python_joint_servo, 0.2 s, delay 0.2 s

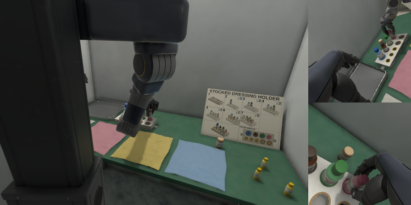R joints -35 31 44 78 -32 -65 18, 589 -198 81, 0 0 -100, 91 -42 0, 22, tips 16 28 124, 24 66 126, 6 65 125, -10 43 56, -22 41 50. L joints 12 44 19 90 43 -115 -57, 522 238 288, 15 -21 -97, -56 79 -26, 96, tips 15 12 123, 21 -106 124, 4 -106 125, -13 -107 122, -28 -104 102. Torso joints 639. Base. Camera -396 -202 541, 93 -2 -36, -1 -100 3
right.servo_j([-0.612, 0.547, 0.762, 1.355, -0.561, -1.135, 0.315])
right.gripper.move(0.022)
right.move_thumb(0.016, 0.028, 0.124)
right.move_index(0.024, 0.066, 0.126)
right.move_middle(0.006, 0.065, 0.125)
right.move_ring(-0.010, 0.043, 0.056)
right.move_little(-0.022, 0.041, 0.050)
left.servo_j([0.208, 0.763, 0.337, 1.570, 0.754, -2.014, -0.993])
left.gripper.move(0.096)
left.move_thumb(0.015, 0.012, 0.123)
left.move_index(0.021, -0.106, 0.124)
left.move_middle(0.004, -0.106, 0.125)
left.move_ring(-0.013, -0.107, 0.122)
left.move_little(-0.028, -0.104, 0.102)
torso.move(0.639)
base.move(0.000, 0.000, 0.000)

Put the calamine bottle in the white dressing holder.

right.servo_j([-0.610, 0.542, 0.763, 1.349, -0.559, -1.125, 0.318])
right.gripper.move(0.008)
right.move_thumb(0.016, 0.044, 0.119)
right.move_index(0.023, 0.057, 0.123)
right.move_middle(0.006, 0.058, 0.123)
right.move_ring(-0.010, 0.044, 0.055)
